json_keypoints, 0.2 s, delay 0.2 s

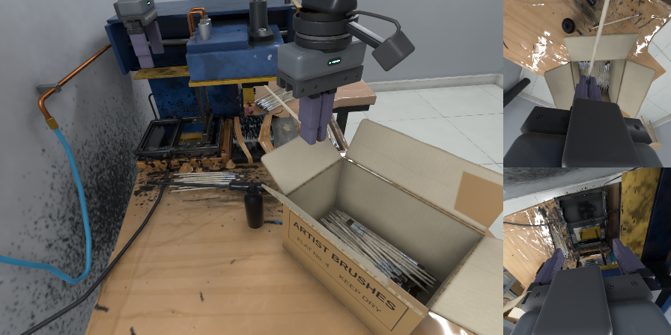R 621 -159 275, 0 0 -100, 0 -100 0, 94. L 298 191 255, 0 0 -100, -92 -40 0, 6. Camera 380 520 474, 3 -76 -65, -100 2 -7
{"right": {"points": [621.2, -158.9, 394.5, 621.2, -101.7, 274.6, 621.2, -215.7, 274.4]}, "left": {"points": [297.5, 191.4, 374.9, 286.1, 186.1, 254.8, 309.9, 196.6, 254.9]}}

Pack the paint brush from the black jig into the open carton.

{"left": {"points": [230.0, 256.8, 371.4, 218.5, 250.4, 251.4, 240.8, 264.4, 251.4]}}
